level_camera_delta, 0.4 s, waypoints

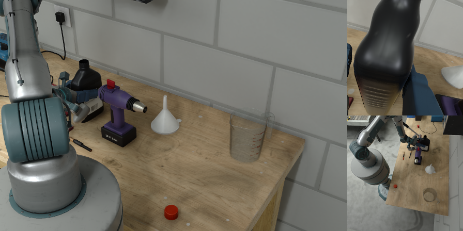R -273 862 1387, 57 33 75, 80 0 -60, 90. Camera 1846, 1 57 82, 100 -1 0

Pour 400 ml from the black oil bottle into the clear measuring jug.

R500500500500500500458
